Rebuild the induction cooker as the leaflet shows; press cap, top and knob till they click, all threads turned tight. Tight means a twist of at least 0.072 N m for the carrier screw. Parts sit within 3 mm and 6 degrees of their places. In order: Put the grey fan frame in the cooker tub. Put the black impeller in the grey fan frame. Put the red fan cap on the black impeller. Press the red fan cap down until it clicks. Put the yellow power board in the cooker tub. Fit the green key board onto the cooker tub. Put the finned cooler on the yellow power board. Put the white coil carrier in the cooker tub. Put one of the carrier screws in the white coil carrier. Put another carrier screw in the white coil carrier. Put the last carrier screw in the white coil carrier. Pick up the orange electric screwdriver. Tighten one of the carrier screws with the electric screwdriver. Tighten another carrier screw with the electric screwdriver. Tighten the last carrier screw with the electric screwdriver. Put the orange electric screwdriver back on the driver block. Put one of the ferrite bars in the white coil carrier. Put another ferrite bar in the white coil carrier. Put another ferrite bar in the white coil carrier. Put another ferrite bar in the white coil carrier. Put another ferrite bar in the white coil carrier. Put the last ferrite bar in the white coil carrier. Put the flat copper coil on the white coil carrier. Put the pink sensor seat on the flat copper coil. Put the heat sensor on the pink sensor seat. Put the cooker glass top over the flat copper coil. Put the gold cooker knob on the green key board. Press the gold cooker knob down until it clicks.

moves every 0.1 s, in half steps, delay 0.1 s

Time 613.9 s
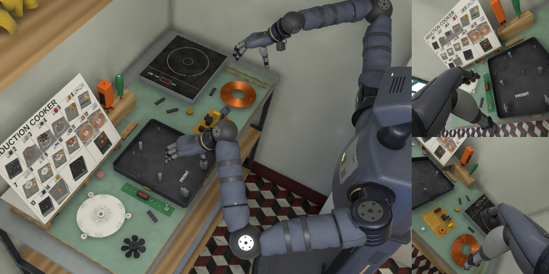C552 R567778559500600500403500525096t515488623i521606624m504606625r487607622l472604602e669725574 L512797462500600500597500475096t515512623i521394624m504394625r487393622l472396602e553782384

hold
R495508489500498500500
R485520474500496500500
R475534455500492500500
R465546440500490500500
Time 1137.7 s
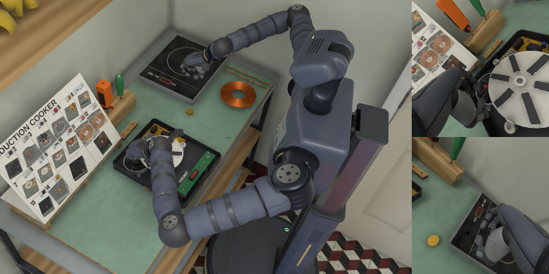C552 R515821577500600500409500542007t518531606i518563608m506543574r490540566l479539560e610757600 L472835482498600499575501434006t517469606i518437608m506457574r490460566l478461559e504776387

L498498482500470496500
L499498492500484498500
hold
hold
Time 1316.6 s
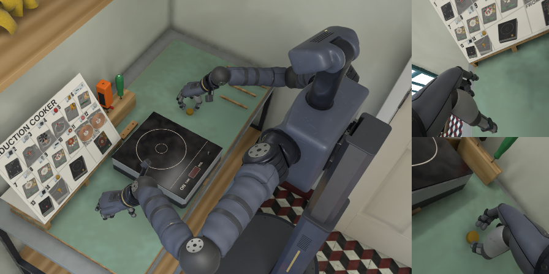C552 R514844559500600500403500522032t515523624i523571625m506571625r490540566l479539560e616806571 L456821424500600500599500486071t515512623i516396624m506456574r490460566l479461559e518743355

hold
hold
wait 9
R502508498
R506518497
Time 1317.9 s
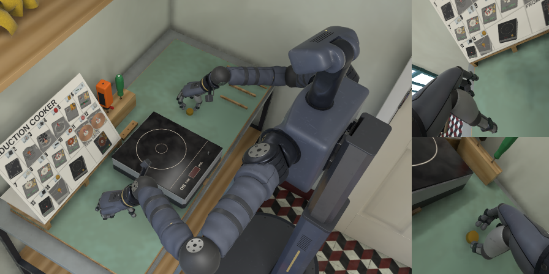C552 R514844559500600500403500522032t515523624i523571625m506571625r490540566l479539560e616806572 L456821424500600500599500486071t515512623i516396624m506456574r490460566l479461559e518743355

R504522496
R502520498500500498500
R500512500
R500504500
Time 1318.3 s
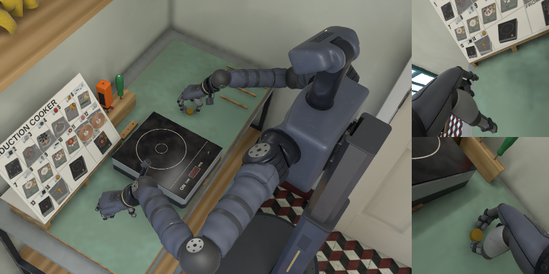C552 R515848558500600500403500522032t515523624i523571625m506571625r490540566l479539560e617807570 L456821424500600500599500486071t515512623i516396624m506456574r490460566l479461559e518743355

R500500500
Rt500503500i500497500m500496500
Rt500504500i500496500
Ri500496500m500496500
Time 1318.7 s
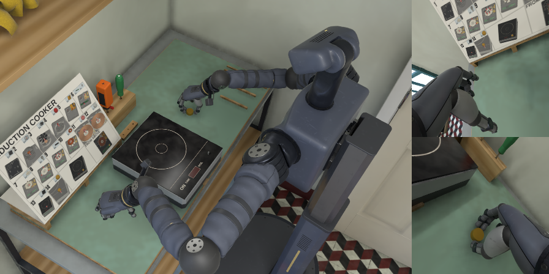C552 R515849558501600500403501522029t515525624i523569625m506569625r490540566l479539560e617807570 L456821424500600500599500486071t515512623i516396624m506456574r490460566l479461559e518743355

Rt500503500i500496500m500495500
Rt500498500i500496500m500501500
Ri500498500m500501500
Rt501509498i500498499m500496498r500500499l500500499
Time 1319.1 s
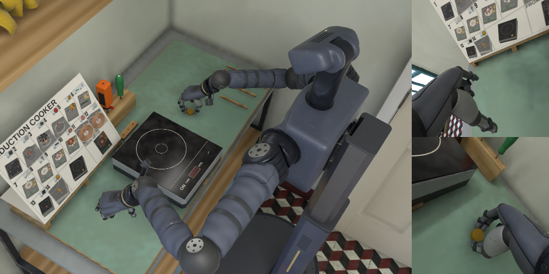C552 R515849558501600500403501522026t515524624i523565625m506567625r490540566l479539560e617807570 L456821424500600500599500486071t515512623i516396624m506456574r490460566l479461559e518743355

Rt501516496i499494498m500492497r500500497l500500497
Rt501511498i499496499m500494499
Rt500511497i499494498m500494498r500500497l501500497
Rt501513497i499493498m499493498r500500497
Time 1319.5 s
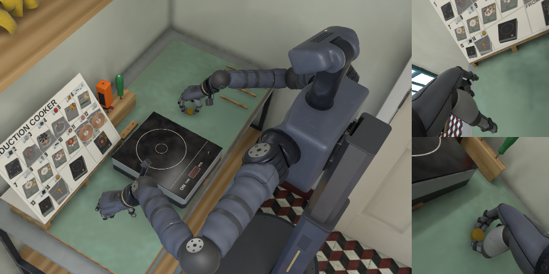C552 R515849558501600500403501522023t515527624i523565625m507566625r490540563l479540557e617807570 L456821424500600500599500486071t515512623i516396624m506456574r490460566l479461559e518743355

Rt501514497m499492497r500500497l501500498
Rr500500497l500500498
Rl500500498
Rt501514496i499493498r500501497l500500498
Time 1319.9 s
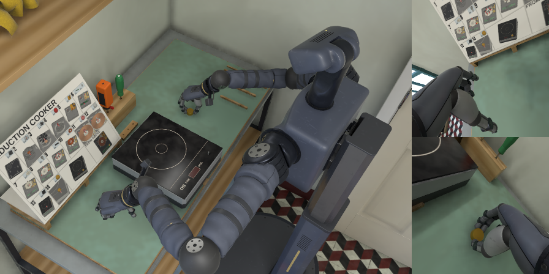C552 R515849558501600500403501522022t515527624i523564625m506565625r490540560l479540554e617807570 L456821424500600500599500486071t515512623i516396624m506456574r490460566l479461559e518743355

hold
Rl500501498
hold
Rr499501499
hold
Rr500501499l500501499
hold
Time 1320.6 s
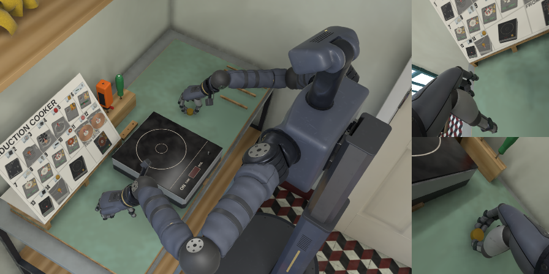C552 R515849558501600500403501522022t515527624i523564625m506565625r490542556l478541551e617807570 L456821424500600500599500486071t515512623i516396624m506456574r490460566l479461559e518743355

hold
R500478500r499501499
R500454498
R503434492500498500500
R506424483500496500500
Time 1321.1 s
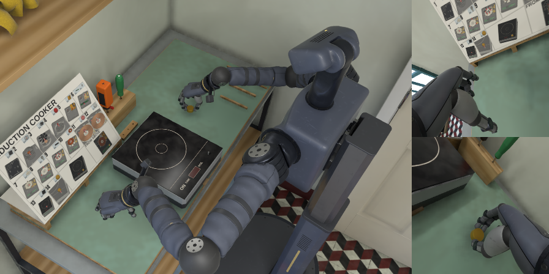C552 R515844558501600500403500522022t515527624i523564625m506565625r490543556l478542550e616806571 L456821424500600500599500486071t515512623i516396624m506456574r490460566l479461559e518743355

R510424467500492500500
R512430451500488500500t500515496
R518446432500484500500t500517495i499492498m500491497
R522460414500482500500t501520494i499490497m500490496
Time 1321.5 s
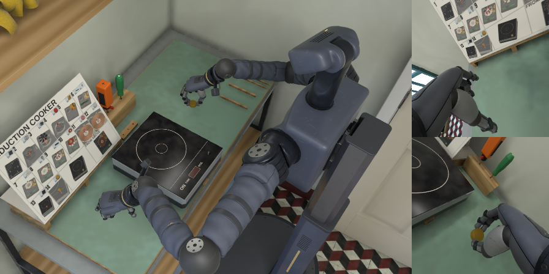C552 R517827550500600500401500515022t515527624i523564625m506565625r489543556l478542550e614803574 L456821424500600500599500486071t515512623i516396624m506456574r490460566l479461559e518743355

R525478404500480500500t501517495i499492497m500491496
R525490402498478500500t502519494i499491497m500490496
R527496403498478498500t502517495i499493498e480510482
R527496403500478498500t501515496i499494499m500492497e476510479
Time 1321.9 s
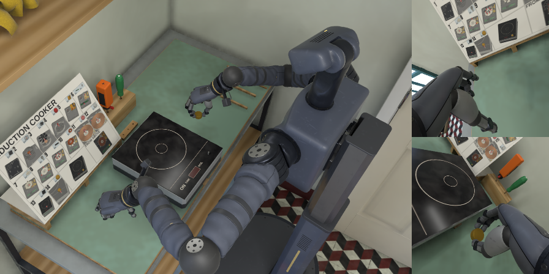C552 R523823529500600500400500500022t514527624i524564625m506565625r489543556l478542550e610804571 L456821424500600500599500486071t515512623i516396624m506456574r490460566l479461559e518743355

R527496403500478500500e473514475
R525498402498478500500t501514496e471518468
R525500410500480500500t501515496e471516468
R521506422500484500500t501514496
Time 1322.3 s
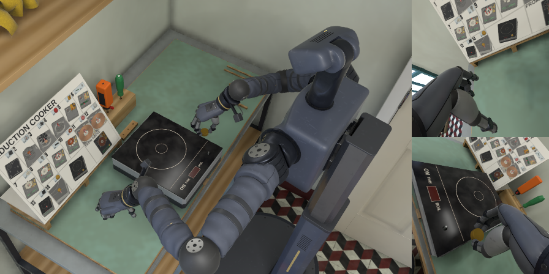C552 R528823509500600500401500484022t515527624i524564625m506565625r489543556l478542550e605807566 L456821424500600500599500486071t515512623i516396624m506456574r490460566l479461559e518743355

R514520449498490500500
R507528477498494500500
R503520494
hold
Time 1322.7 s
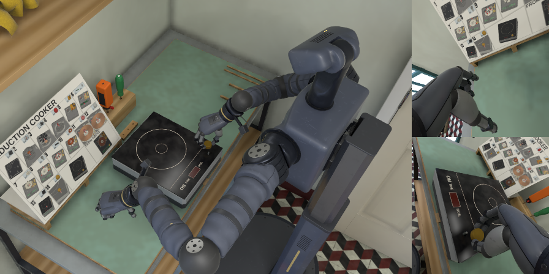C552 R531827499500600500403500478022t515527624i524564625m506565625r489543556l478542550e603810561 L456821424500600500599500486071t515512623i516396624m506456574r490460566l479461559e518743355

hold
hold
L500500500
hold
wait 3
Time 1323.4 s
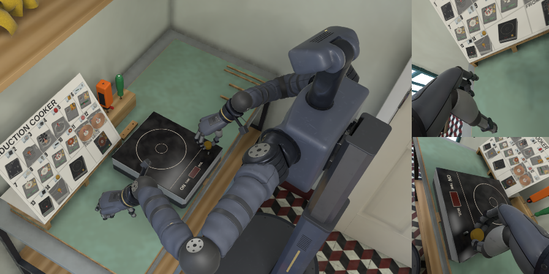C552 R531827499500600500403500478022t515527624i524564625m506565625r489543556l478542550e603811561 L456821424500600500599500486071t515512623i516396624m506456574r490460566l479461559e518743355

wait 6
R503502488
R505504478
R507506477
R504506482
R503504490
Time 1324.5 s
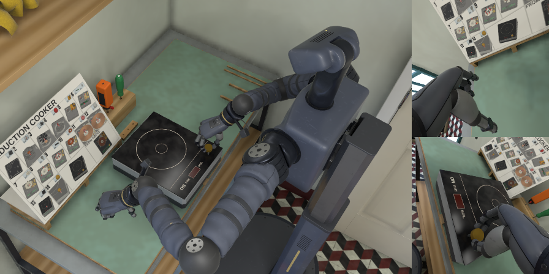C552 R531828496500600500403500477022t515527624i524564625m506565625r489543556l478542550e603812559 L456821424500600500599500486071t515512623i516396624m506456574r490460566l479461559e518743355

hold
R500500500
hold
hold
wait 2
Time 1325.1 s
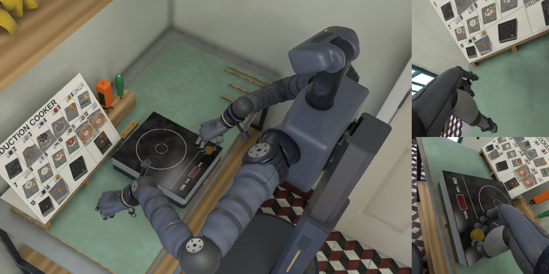C552 R532828495500600500403500478022t515527624i524564625m506565625r489543556l478542550e602812558 L456821424500600500599500486071t515512623i516396624m506456574r490460566l479461559e518743355

hold
R502500500
hold
R502504500
R500508500
R500510500
R500510500
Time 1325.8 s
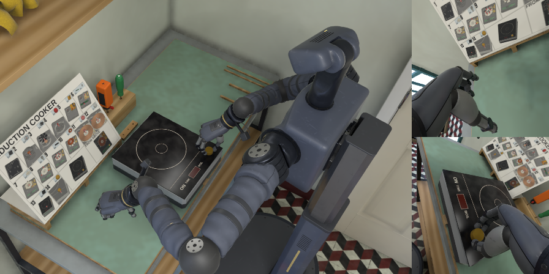C552 R532830495500600500403500478022t515527624i524564625m506565625r489543556l478542550e603813558 L456821424500600500599500486071t515512623i516396624m506456574r490460566l479461559e518743355

hold
hold
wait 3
Rt502514496i498493497
hold
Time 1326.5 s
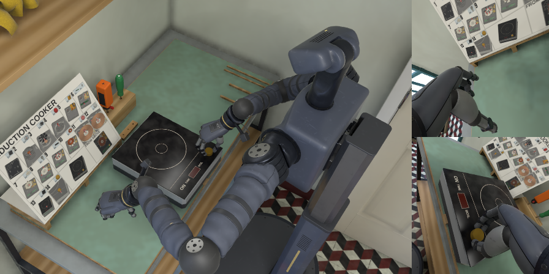C552 R532831495500600500403500478022t515527624i524564625m506565625r489543556l478542550e604813558 L456821424500600500599500486071t515512623i516396624m506456574r490460566l479461559e518743355

hold
hold
hold
hold
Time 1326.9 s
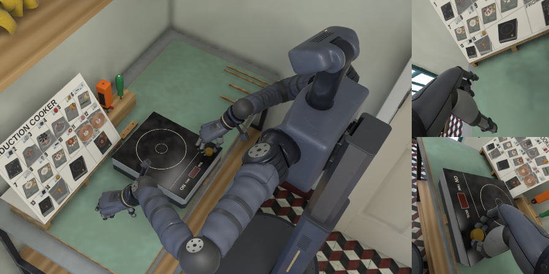C552 R532831495500600500403500478022t515527624i523564624m506565625r489543556l478542550e604813558 L456821424500600500599500486071t515512623i516396624m506456574r490460566l479461559e518743355

hold
hold
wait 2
R500502500t501518495i499492498
R500504500t501516495i499493498
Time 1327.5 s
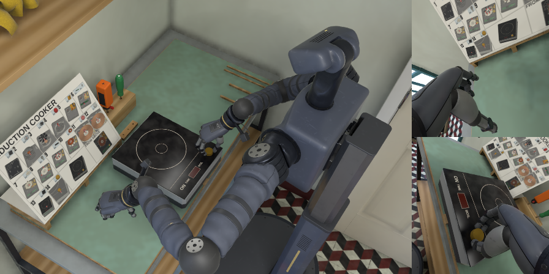C552 R532831495500600500403500478022t515527624i523564624m506565625r489543556l478542550e604813558 L456821424500600500599500486071t515512623i516396624m506456574r490460566l479461559e518743355

Rt500505499i500497499m500497499
Rt500499500i500501500m500501500
R502500500t500498500i500502500m500502500
Rt500498500i500503500m500503500
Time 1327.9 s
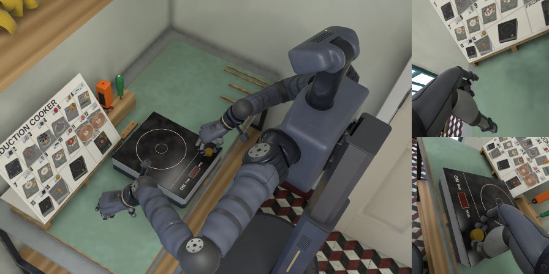C552 R532831495500600500403500478024t515526624i523565625m506566625r489543556l478542550e604813558 L456821424500600500599500486071t515512623i516396624m506456574r490460566l479461559e518743355

hold
R500498500i500501500m500501500
R500490500500502500500i500501500m500502500r500499504l500499504
R502480502496506502500t500504501i501498501m500497501r501498511l501497509
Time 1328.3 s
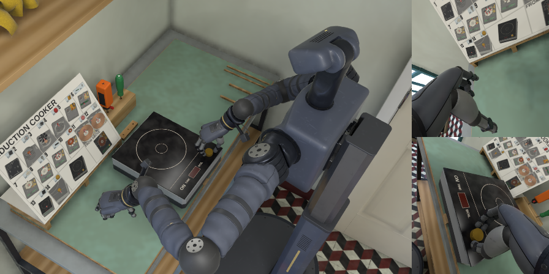C552 R532831495500600500403500478029t515524624i523568625m506568625r489543556l478542551e604813558 L456821424500600500599500486071t515512623i516396624m506456574r490460566l479461559e518743355

R503484506490514503500t500504500i501493500m500496500
R507494509483520506500t500505500i500497500m500495500
R509500511481524508500t500506500i500495500m500495500
R509500513479526508500m500495500
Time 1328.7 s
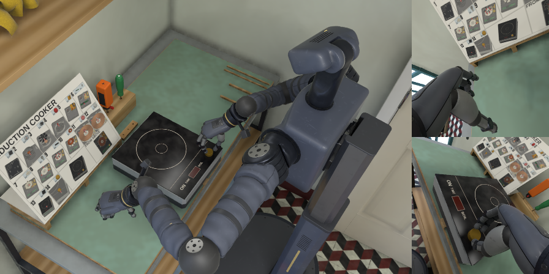C552 R533828495496600491401495489020t515529624i524563625m506564625r490541566l479539559e607815557 L456821424500600500599500486071t515512623i516396624m506456574r490460566l479461559e518743355

R507500511477526507500t500502500i500499500m500499500
R507500511477528507500t501506498i499497499m500496498r500500499
R509500511479528508500t500501500i499500500m501500500
R509500509481526508500t500505499i500498500m500497500
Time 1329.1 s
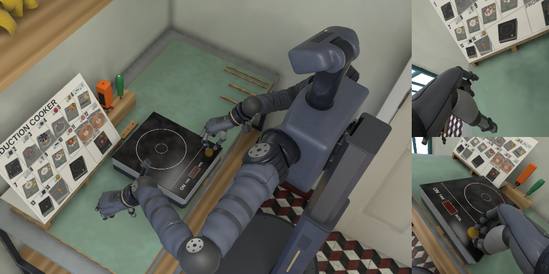C552 R534828497489597478401491508012t515533624i524561625m506561625r490541566l479539559e618818556 L456821424500600500599500486071t515512623i516396624m506456574r490460566l479461559e518743355

R507500507483520506500t500509498i500496499m500496499r500500497l500500498
R505502505489514505500t500499500i501500500m500501500r500500501l500501500
R502500504i500502501m500502501l500500501
R500502500498502500500
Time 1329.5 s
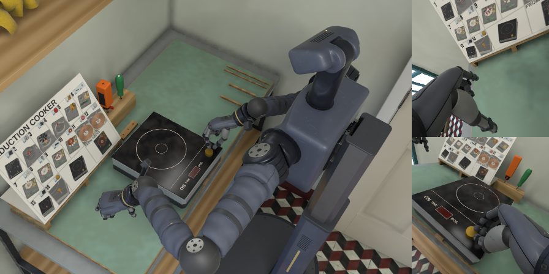C552 R535828499480593469404488524005t515538623i524559625m506559625r491540565l479539559e627821553 L456821424500600500599500486071t515512623i516396624m506456574r490460566l479461559e518743355

R496504496
R493508491
R493508489e492500497
R493508487
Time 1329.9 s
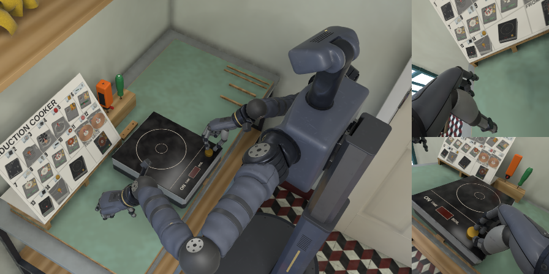C552 R535829498480593468404488525011t515534624i524561626m506560626r490541566l479539560e626821552 L456821424500600500599500486071t515512623i516396624m506456574r490460566l479461559e518743355

R493510487
R494514485t500499501
R494516481t501500501
R492518479m501500499
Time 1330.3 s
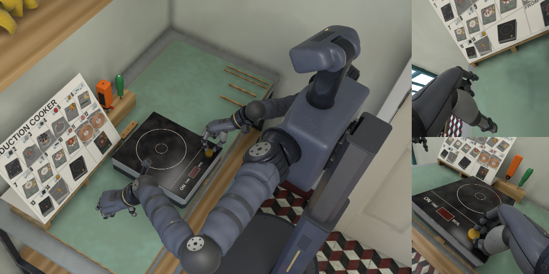C552 R533830497479593469404487525012t513532624i523559625m506561626r490541566l479539560e625822551 L456821424500600500599500486071t515512623i516396624m506456574r490460566l479461559e518743355

R492520479t504502500i501502500m501499499
Rt506503500
Rt507506499m501498499
Rt508508499i501503502m501497499
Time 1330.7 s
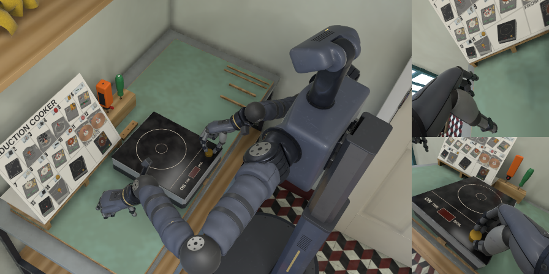C552 R533830496479593469404487525017t511527625i523558624m506562625r490541566l479539560e625822550 L456821424500600500599500486071t515512623i516396624m506456574r490460566l479461559e518743355

R498516486t508510498i501504502
Rt505511498i500503501m500498499r500500499
Rt504514497i499501500m499496498r500500497l500501498
Rl501500497
Rr500500497l501500497
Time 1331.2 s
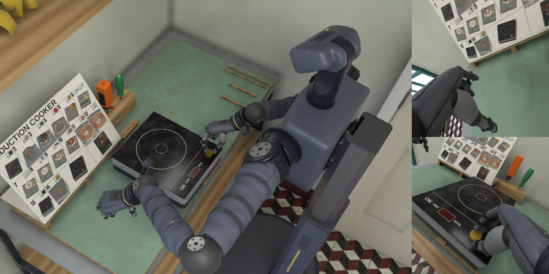C552 R533830496479593469404487525017t511528625i523559624m506563625r491541565l479539559e625822550 L457821424500600500599500486071t515512623i516396624m506456574r490460566l479461559e518743355

Rt505513497r499500497l501500497
R499512492t503507498m500498499r500500499l500500499
R504504500t500501500m500499500r500500501l500500501
R509496509t500498500i500501500m500501500
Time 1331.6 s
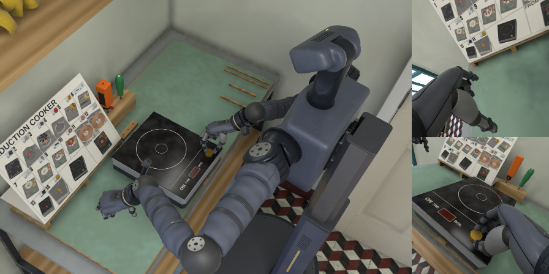C552 R533830496479593468404487525017t510528625i523559624m505563625r490540562l479539556e625822550 L457821424500600500599500486071t515512623i516396624m506456574r490460566l479461559e518743355

R512484516t500496501i500502500m500502500r500500502
R514472518t500495500i500503500m500503500r500500501l500500501
R510464515t501497500m500502500r500500501l500500501 L502498504
R505468509t503500500i500503501r500500501l500500501
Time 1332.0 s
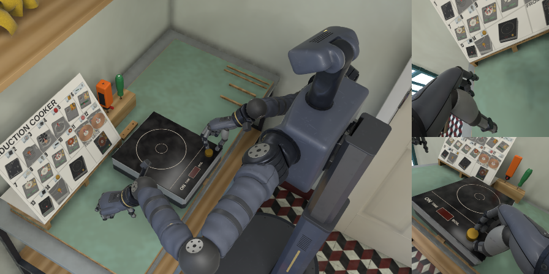C552 R535827498480593468404488525023t510525625i523562624m505565626r490540564l479539557e626821553 L456821424500600500599500486071t515512623i516396624m506456574r490460566l479461559e518743355

R502482502t503502500i501503501m501500500r500500502l500500501
Rt503503500l500500501
R500500500t502502499 L502500498
Ri500501500
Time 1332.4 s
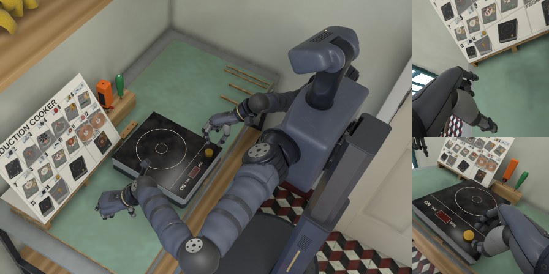C552 R535823499481593468404488525025t514526625i524565625m506566626r490540566l479539559e624820553 L456821424500600500599500486071t515512623i516396624m506456574r490460566l479461559e518743355

hold
hold
hold
hold
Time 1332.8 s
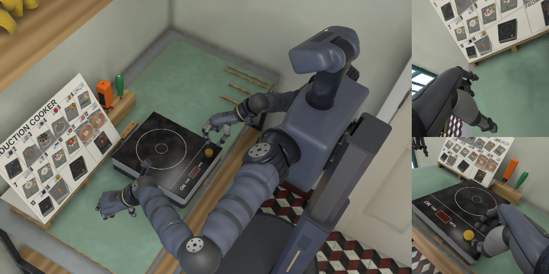C552 R536823499480593468404488525024t515527624i524566625m506566626r490540566l479539559e624820553 L456821424500600500599500486071t515512623i516396624m506456574r490460566l479461559e518743355

hold
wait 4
R495498524502502498500t500497500i500504500m500504500
R490494551506502497500t500488500i500512500m500512500
R483492579509504493500t500481500i500520500m500520500
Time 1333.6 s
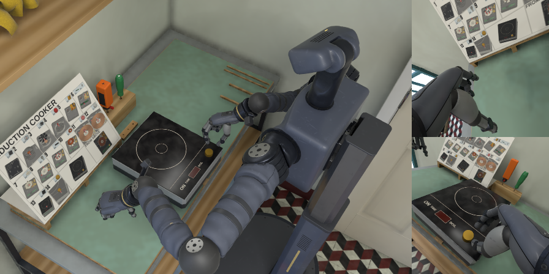C552 R535823501481593469404488525025t515526624i524567625m506567626r490540566l479539559e624820554 L456821424500600500599500486071t515512623i516396624m506456574r490460566l479461559e518743355

R480492598511506491500t500477500i500523500m500523500e491462557
R478490606513506491500i500516500e495458560
R477490608513506491500
R480490606513506489500
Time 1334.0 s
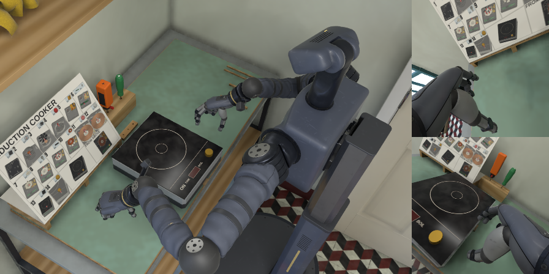C552 R531821520485596477404492528074t515503624i524592626m507592626r490540566l479539559e623812565 L456821424500600500599500486071t515512623i516396624m506456574r490460566l479461559e518743355

R480490606513506489500
R477490608513506491500
R477490608513506491500
R479490608513506491500
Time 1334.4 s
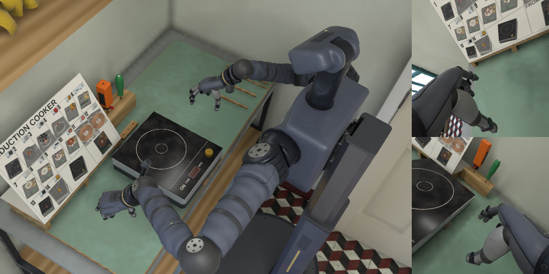C552 R527819543491599487405496531079t515500624i524594626m507594626r490540566l479539559e622804574 L456821424500600500599500486071t515512623i516396624m506456574r490460566l479461559e518743355

R480490606513506491500
R478494600513504491500
R480500588513504493500
R487516559509504495500
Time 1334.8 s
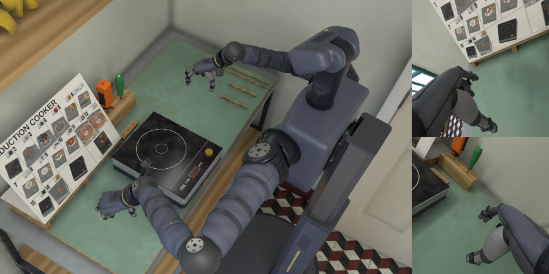C552 R523817564497600495406499534079t515500624i524594626m506594626r490540566l479539559e619797579 L456821424500600500599500486071t515512623i516396624m506456574r490460566l479461559e518743355

R497528530
R499522508
hold
hold
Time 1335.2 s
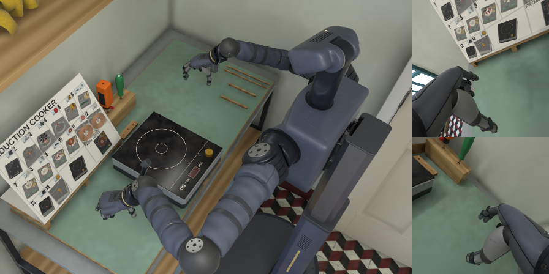C552 R520821575500600500407500536079t515500624i524594626m506594626r490540566l479539559e619796580 L456821424500600500599500486071t515512623i516396624m506456574r490460566l479461559e518743355

hold
hold
R502500500
hold
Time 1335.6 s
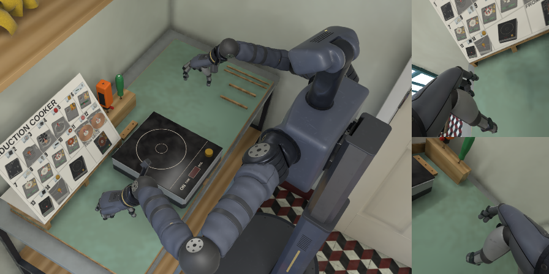C552 R520821575500600500407500536079t515500624i524594626m506594626r490540566l479539559e619797580 L456821424500600500599500486071t515512623i516396624m506456574r490460566l479461559e518743355

hold
hold
hold
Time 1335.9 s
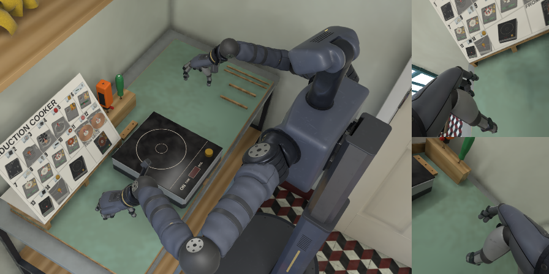C552 R520821575500600500407500536079t515500624i524594626m506594626r490540566l479539559e619797580 L456821424500600500599500486071t515512623i516396624m506456574r490460566l479461559e518743355

hold
hold
hold
hold
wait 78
done
